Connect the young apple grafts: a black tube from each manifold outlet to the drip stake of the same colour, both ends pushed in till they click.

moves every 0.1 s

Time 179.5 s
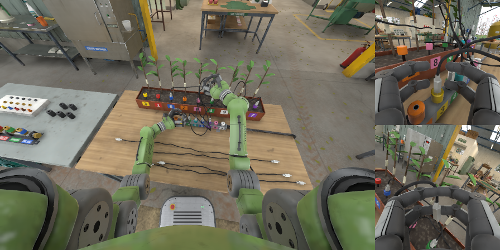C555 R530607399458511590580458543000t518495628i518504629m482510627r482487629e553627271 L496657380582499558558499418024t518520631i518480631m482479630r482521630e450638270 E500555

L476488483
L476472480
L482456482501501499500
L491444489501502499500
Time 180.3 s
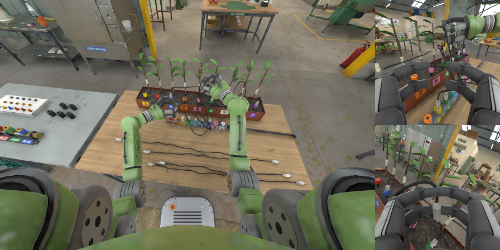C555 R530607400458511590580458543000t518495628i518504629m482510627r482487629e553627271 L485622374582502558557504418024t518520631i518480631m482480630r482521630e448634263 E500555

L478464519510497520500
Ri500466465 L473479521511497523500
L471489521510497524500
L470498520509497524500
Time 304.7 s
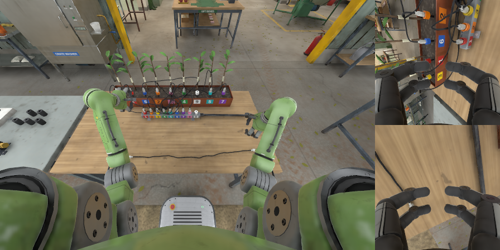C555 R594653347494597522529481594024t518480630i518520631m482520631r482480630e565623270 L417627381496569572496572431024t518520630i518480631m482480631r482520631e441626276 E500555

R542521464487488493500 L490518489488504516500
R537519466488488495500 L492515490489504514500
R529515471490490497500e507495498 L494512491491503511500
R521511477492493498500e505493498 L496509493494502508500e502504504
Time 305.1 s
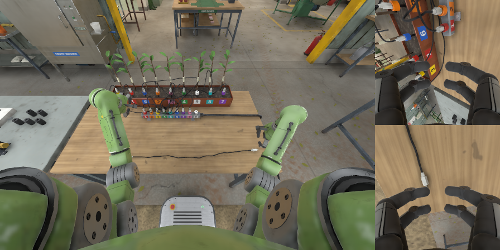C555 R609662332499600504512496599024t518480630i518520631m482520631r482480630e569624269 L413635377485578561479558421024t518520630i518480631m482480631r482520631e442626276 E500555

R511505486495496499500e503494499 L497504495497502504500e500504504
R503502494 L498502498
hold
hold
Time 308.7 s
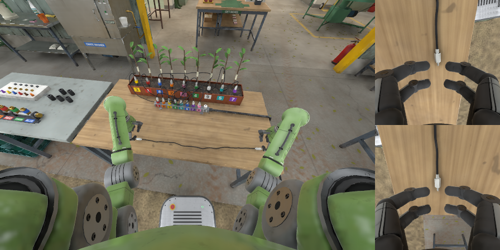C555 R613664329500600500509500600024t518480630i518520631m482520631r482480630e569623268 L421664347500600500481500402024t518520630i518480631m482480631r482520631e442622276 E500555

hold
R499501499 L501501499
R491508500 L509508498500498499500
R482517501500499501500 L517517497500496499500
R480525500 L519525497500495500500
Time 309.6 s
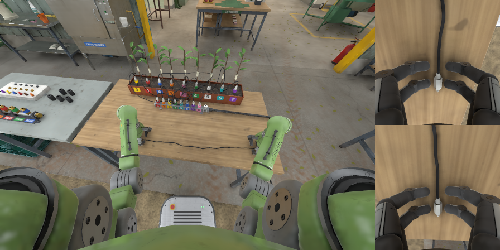C555 R605679329500600499508501600024t518480630i518520631m482520631r482480630e565629265 L429679346500600499488499401024t518520630i518480631m482480631r482520631e446628272 E500555

R501513499 L499513499
R500508499 L499508499
R499505499 L500506499
R499505499500500500500t500499501r500500501
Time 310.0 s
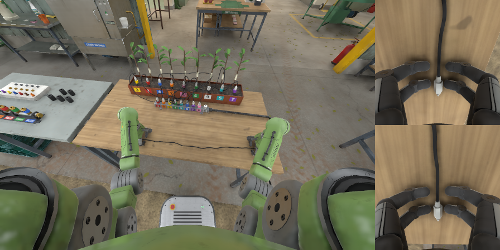C555 R605681330500600500508500600023t518481630i518520630m482520630r482480630e565631266 L429681348500600500488500401024t518520630i518480630m482481630r482520630e446629273 E500555

Rt501505501i500496501m500496501r500504501 Lt500496501i500504501m500504501r500496501
R499505499
Rt500504501i500496501m500496501r500504501 Lt500496501i500504501m500504501r500496501
Rt500502501i500495501m500495501r500504501 Lt500497500i500505500m500505500r500496500
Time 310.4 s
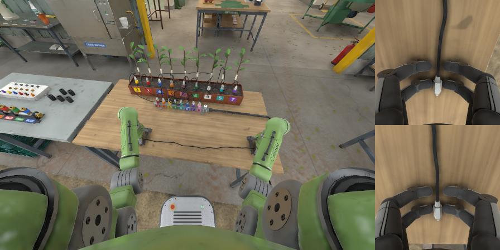C555 R605681330500600501508499600015t519485630i518516630m482516630r482484630e565631266 L429681348500600500488500401016t518516630i518484630m482484630r482516630e446629273 E500555

Rt500502501r500504501 Li500505500m500505500r500496500
Ri500495500m500495500r500504500 Lt500497500r500496500
Rt500503500i500495500m500501500r500499500 Lt500497501i500504501m500499501r500501501
Rt500503500i500495500m500501500 L501506498t500497501i500504501
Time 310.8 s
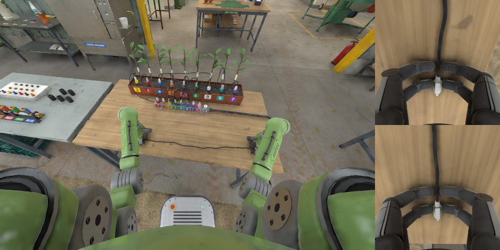C555 R605681330500600501508499600007t519488630i518511630m482514630r482485630e565631266 L429681348500600501488501401008t518512630i518489630m482486630r482515630e446629273 E500555

Rt500503500i500495500 Lt500497501i500504501
Rt500503501i500496501 Lt500497501i500504501
Ri500496501 Lt500497501i500504501
Rt500503501i500496501 Lt500497501i500505501
Rt500503501i500495501 Lt500497500i500505500
Rt500501500i500498500 Lt500496500i500505500
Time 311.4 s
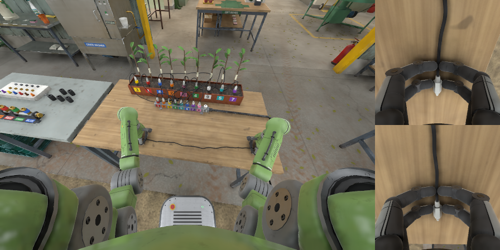C555 R605681331500600501508499600001t519491631i518508631m482515630r482484630e565631266 L429681348501600501488501401001t518509631i518492631m482485630r482516630e446629273 E500555

Rt500509494i500485490m500485492r500515492 Lt500491494i500515490m500515492r500485492
R499506498t500518486i500472477m500471479r500528480 Lt500482486i500528477m500528479r500472480
Rt500524478i500465464m500465467r500535468 Lt500476477i500535463m500536466r500465467
Rt500523480i500466466m500467469r500534470 Lt500477480i500534466m500535469r500466470
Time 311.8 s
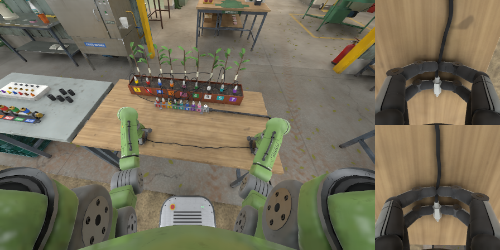C555 R605681330500600501508499600000t518492628i518507629m482511628r482486628e565631265 L429681348501600500488501401000t519507628i518493629m482487629r482511627e446629273 E500555

R499500498t500523481m500468472r500534472 L500501497r500468474
R499492498i500465468m500467473 L500493497i500534468m500534471
R499485498t501522482i500464467r500534474 L500486498e500499501
R500480498t500523480i500464465m500467472r500534473 L500480499t500477481i500534467
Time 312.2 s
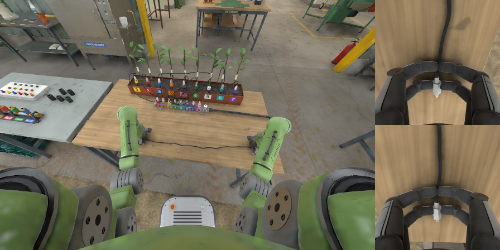C555 R605679329500600500508500600000t519493629i518507630m482511628r482487627e565630265 L429679346500600500488500401000t519507629i518494629m482488628r482511627e446628272 E500555

R500484498t500524479 L500484498t500477480m500535470
R500491499 L500491499i500534466
Lr500467473
hold
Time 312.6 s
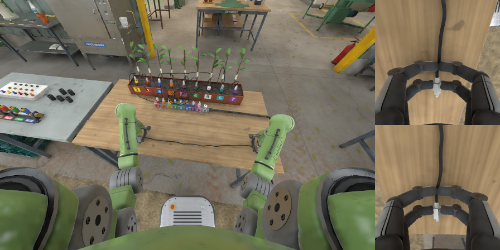C555 R605674329500600500508500600000t519493629i518507630m482511628r482487628e565628265 L429674347500600500488500401000t519507628i518494629m482488629r482512627e446627273 E500555

Lm500535469
hold
hold
R500500499
R500501499
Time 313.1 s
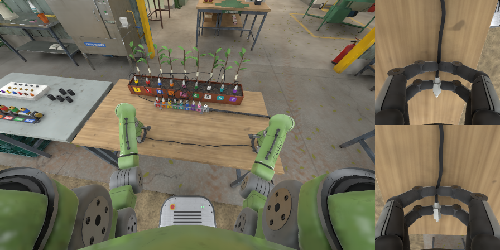C555 R605675329500600500508500600000t519493629i518507630m482511628r482487628e565628265 L429674347500600500488500401000t519507628i518494629m482488629r482512627e446627273 E500555

hold
Li500534466
hold
R499496499 L500497499
R497483501501500500500 L503485499501500500500
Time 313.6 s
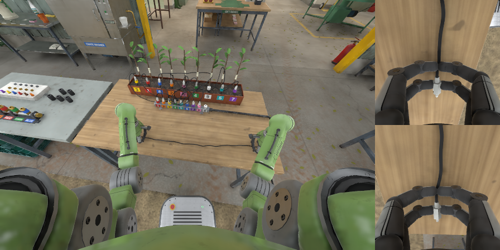C555 R604674329500600500508500600000t519493629i518507630m482511628r482487628e565628265 L429674347500600500488500401000t519507628i518494629m482488629r482512627e445627273 E500555

R494468506503500500500 L507471501502499499500
R489458515507501501500 L510460507505497497500
R484456524511503504500 L512458514507495495500
R474466533515505510500 L515468520510492490500
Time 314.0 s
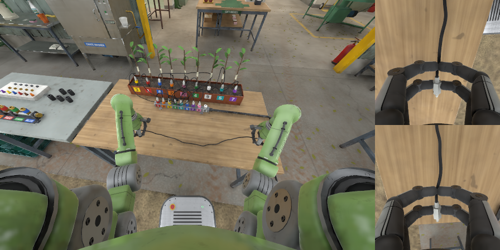C555 R599657338497599512511488599000t519493629i518507630m482511628r482487628e565622267 L434658351505600508493508401000t519507629i518494630m482488629r482512627e446621274 E500555

R466476540517506515500 L518480524512489485500
R462479542518507518500 L517486526513488483500
R461476541519507520500 L515484528513488483500
R462472538518507521500 L513481528514487482500
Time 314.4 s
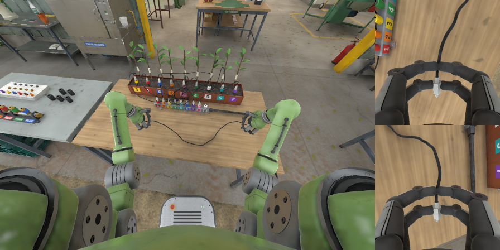C555 R583648355475589537526469591000t519493629i518507630m482511628r482487628e565620268 L442651363525593528514525404000t519507629i518494630m482488629r482512627e444620275 E500555

R463469537517507521500 L511479528514487482500
R464466535516508522500 L509478529514487482500
R464465534516508522500 L506477530514487483500
R464466534515507523500 L503476531514487483500
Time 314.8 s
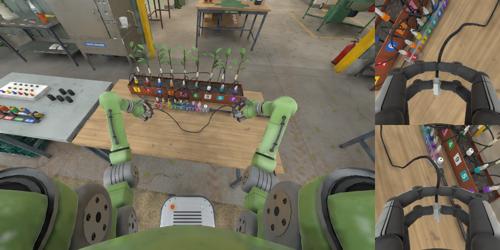C555 R567633371456568559546461580000t519493629i518507630m482511628r482487628e564620270 L446642376539577550539535415000t519507629i518494630m482488629r482512627e442621276 E500555

R463468534514508523500 L499476531514486483500
R461473535512509524500 L495476532513486483500t500477480
R459477537512510524500 L492476532513486483500
R460478539511510524500 L488477531513485483500
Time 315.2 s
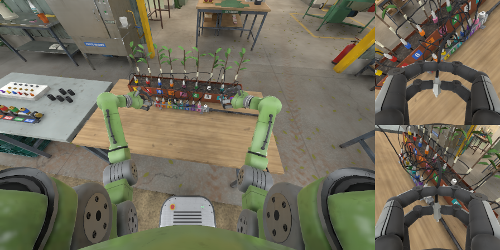C555 R550622387446541574568469567000t519493629i518507630m482511628r482487628e562622272 L444631391544556570563536432000t519507628i518494629m482488629r482512627e440622278 E500555

R463476539511510524500 L485476529514485484500
R468474538510510524500 L482474527514485484500
R472478536509510524500 L479474525513484484500t499476481
R474496532508508523500 L476474522513484484500
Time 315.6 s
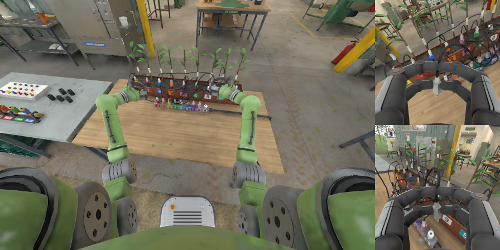C555 R537611403447512584583487554000t519493629i518507630m482511628r482487628e558624276 L436620403537533587584529454000t518507629i518494630m482488629r482512627e439623279 E500555

R477520527506507521500i500464464 L473473520513484484500
R486544517504505514500 L470474517513484484500
R495558508502503507500 L467476514513484485500t501477481
R501563502501503503500 L467478510512484486500
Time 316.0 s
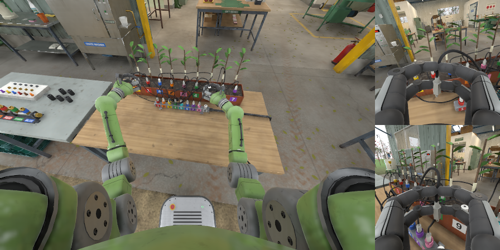C555 R532630410451500587587500549000t519493629i518507630m482511628r482487628e555630278 L423609410521510597596515478000t517507629i518494630m482488629r482512627e438624280 E500555

R504557501500503501500 L469481507510485487500i500534465
R506547501500503500500 L473484504508488489500t501477479i500535463
R506534501500503499500 L478489501506491492500i500535462
R503519501 L488494500504494496500
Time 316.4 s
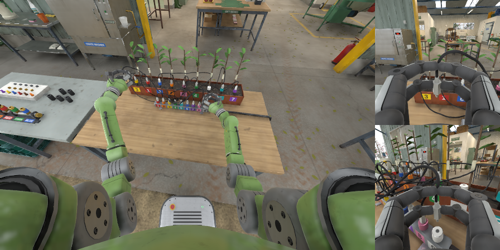C555 R534647411454500589589500546000t519493629i518506630m482511628r482487628e555634279 L413604412508499600600503492000t518506629i518494631m482488629r482512627e437624280 E500555

hold
hold
L501499498500500500500
hold
L500499499
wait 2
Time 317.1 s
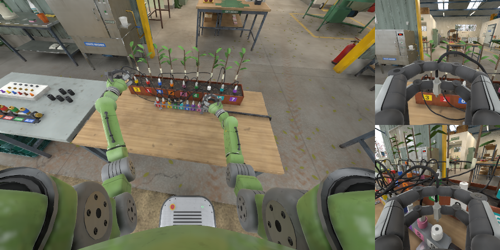C555 R534649411454500589589500546000t519493629i518506630m482511628r482487628e555635279 L412603412505497600600502495000t518506629i518493631m482488629r482512627e437624280 E500555

hold
R501499498 Lt501477479
hold
R500504499500500501500
R499511499500500502500 Lt499476481i500535464
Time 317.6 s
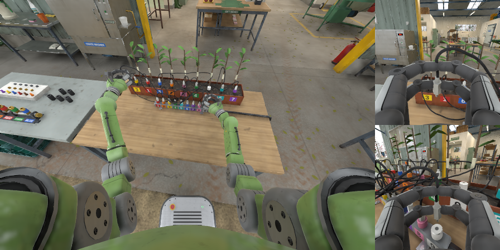C555 R534649411454500589589500546000t519493629i518506630m482511628r482487628e555635279 L412603412505497600600502495000t520506627i518495629m482488629r482512627e437625280 E500555

R499513499500500502500 Lt498477484i500534467r500466472
R500511499
R501508499 Lt500478482i500533466r500468474
R501506499 Lt500478480i500534464
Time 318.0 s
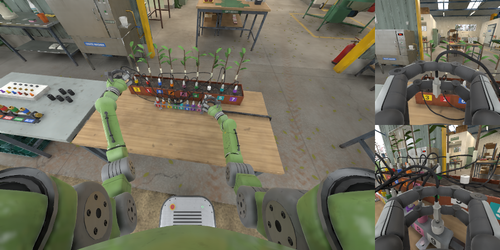C555 R534654411454499589589501546000t519493629i518506630m482511628r482487628e555635280 L412603412505497600600502495000t518505629i518495630m482488629r482510627e437624280 E500555

R500507498
R501509498 Lt499477479i500535463m500536468
R501512498 Lt500477479
R501514498 Lr500468473
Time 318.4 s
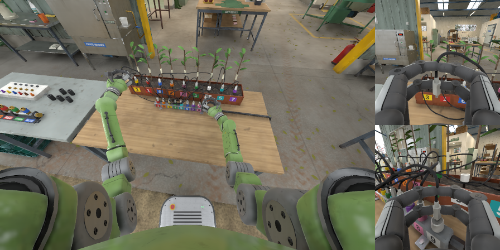C555 R534656411454498589589501546000t519493629i518506630m482510628r482487628e555635282 L412603413505497600600502495000t518506629i518495630m482488630r482510627e437625281 E500555

R501512498 Lt501477480m500536467
Li500534463
Lt501477479
hold
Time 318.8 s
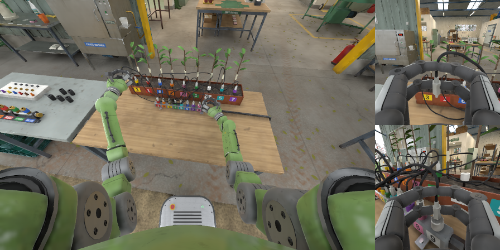C555 R534656412454498589589501546000t519493629i518506630m482510628r482487628e556635283 L412603413505497600600502495000t518505629i518495631m482488630r482510627e437625282 E500555

hold
R501517497
R502523496
R502523496
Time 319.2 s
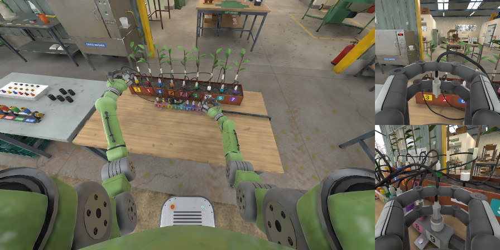C555 R534657412454498589589501546000t519493629i518506630m482510627r482487628e556635284 L412603413505497600600502495000t518505629i518495630m482488630r482510627e437625282 E500555

hold
hold
hold
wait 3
R501512497
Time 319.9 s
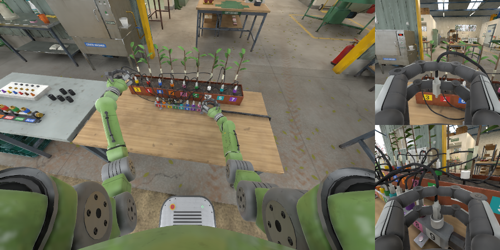C555 R534658413454498589589501546000t519493629i518506630m482510628r482487628e556635285 L412603413505497600600502495000t519506629i518495630m482488630r482510627e437625282 E500555

R501506497
R501500498
R501496498
R501495498
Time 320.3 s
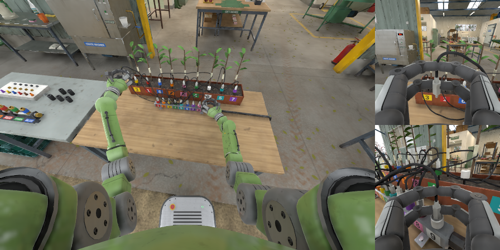C555 R534657411454500589589502546000t519494629i518506630m482510628r482487628e555635281 L412603413505497600600502495000t519506629i518495630m482488630r482510627e437624281 E500555

hold
Rm500467471
hold
hold
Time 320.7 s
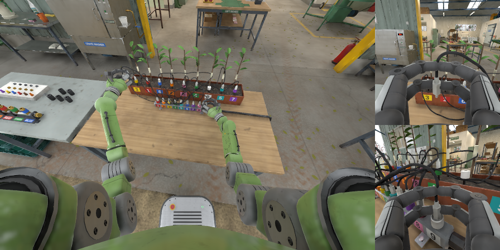C555 R534657410454499589589502546000t519494629i518506630m482510628r482487628e555636280 L412603412505497600600502495000t519506629i518495630m482488630r482510627e437624280 E500555

hold
R501498498t499522480i500466465m500468472r500534473
R501500498t499513488i500476479m500478484r500524484
Rt500497498i500499496m500497498r500506498
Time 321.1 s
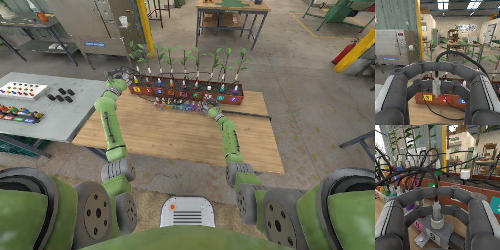C555 R534657410454499589589501546000t518492629i518505630m482510628r482487628e555636281 L412603412505497600600502495000t519506629i518495630m482488630r482510627e437624280 E500555

R500501498t500488502i500514501m500509503r500494503 Lt499477480i500534464
R500501499t500488502i500516501m500511503r500492503
Rt500488502i500516501m500511502r500491502
Rt500496501i500507501m500505501r500495501
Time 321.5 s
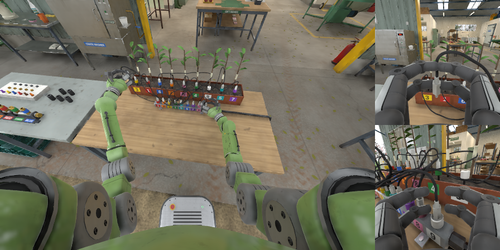C555 R534658411454499589589501546027t518479631i518521630m482521631r482479631e555635281 L412603412505497600600502495000t518506629i518495630m482488630r482510627e437624280 E500555

Ri500501500m500501500r500499500
Rt500502500
Ri500498500m500499500
Lt501477479
R502499496m500499500r500501500
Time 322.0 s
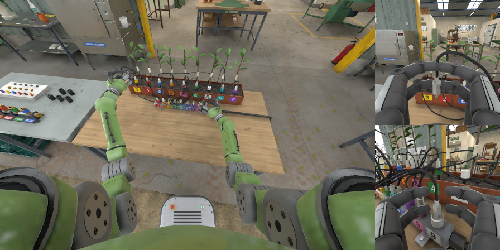C555 R534658411454499589589501546024t518480631i518520630m482521631r482479631e555636281 L412603412505497600600502495000t518506629i518495630m482488630r482510627e437624280 E500555

R508495485 L500499498
R514488472 L499499497t500477480
R513471467501498501500 L498498495500499500500
R507454470502497501500 L497497494
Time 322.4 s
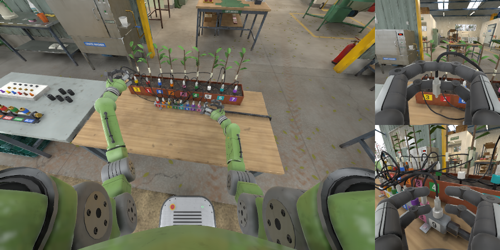C555 R538653401454499589589502546024t518480631i518520630m482520631r482480631e556638271 L411603411505497600600502495000t519506629i518495630m482488630r482510627e437625280 E500555

R503442478501497500500 L497498495501499500500
R501438486501497499500 L497499496t500477479
R504435492501498497500 L497500496
R508438495501500493500 L497499496500499500500
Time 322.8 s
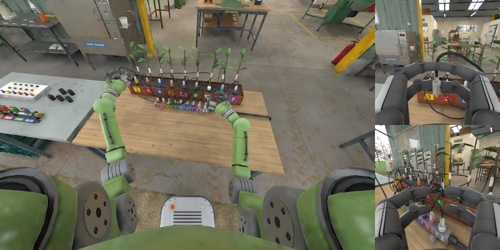C555 R539628395451499587587500549024t518480631i518520630m482520631r482480631e556636265 L410603410504496600600502496000t519505629i518495630m482488630r482510627e437625279 E500555

R511451500502502485500 L497498495
R513467504504502478500 L497498494501499500500
R514481506504501474500 L497498494501499501500
R514492507503500473500 L497498495
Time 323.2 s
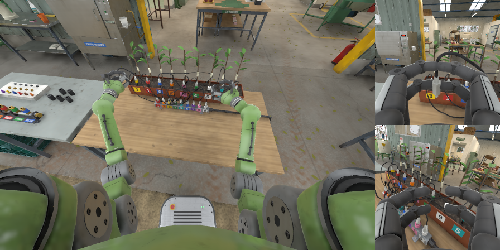C555 R544613397454509588584473547024t518480631i518520630m482520631r482480631e557631269 L408603408502496600600502498000t519505629i518495630m482488630r482510627e437626278 E500555

R514501507502499473500 L496498494500499500500
R515503507502498473500 L496498493501499500500
R517504505502498473500 L496498493501499500500
R519504504502499473500 L497498494501499500500
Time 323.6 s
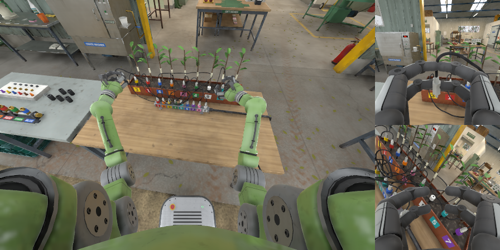C555 R551615400458524588566441547024t518480631i518520630m482520631r482480631e559628275 L406602406501495600600502499000t519505629i518495630m482488630r482510627e437626276 E500555

R521505503501499474500 L497498494500499500500
R524505501500499474500 L497498494500499500500
R528503498500499473500 L496498495501499500500
R531503495500499473500 L496499495501499500500
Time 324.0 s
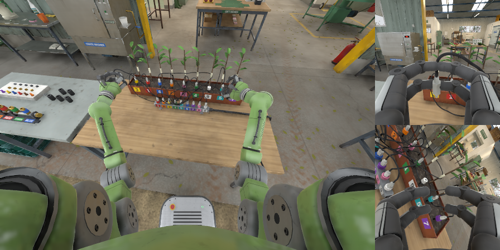C555 R561617400468537587538421547024t518480631i518520630m482520631r482480631e561626278 L405602404500495600600502500000t519505629i518495630m482488630r482510627e437627275 E500555

R534501492500499473500 L496498494
R536500490499500473500 L497498494500499500500
R538499488498500473500 L497498495
R538498488498500473500 L497498495501499501500
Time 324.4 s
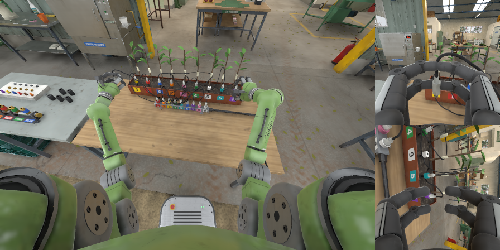C555 R576618397484547587504413548024t518480631i518520630m482520631r482480631e564624278 L403601403498494600600502502000t519506629i518495630m482488630r482510627e437627274 E500555

R539497488497500473500 L497499495501499501500i500535463
R539496488497500474500 L498499496500499500500
R540494488496500474500 L498499496500499500500
R540493488494500474500 L498498495
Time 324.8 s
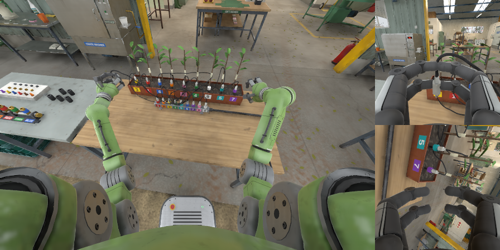C555 R593617392503554584471420552024t518480631i518520630m482520631r482480631e566624278 L402601401497494600600503503000t519505629i518495630m482488630r482510627e437627273 E500555

R540490488493501473500 L498498495501499500500
R539489488493501474500 L498498496
R537489487493500476500 L498499497
R535488487492500478500 L498499497500499500500
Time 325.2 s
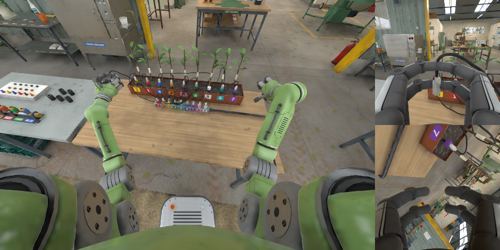C555 R610613387523557579445441559024t518480631i518520630m482520631r482480631e569621280 L401601400496493600600503504000t519505629i518495630m482488630r482510627e437628272 E500555

R529489489493501482500 L498499496
R522492491494501486500 L498499496
R512495494497501492500
R504498497
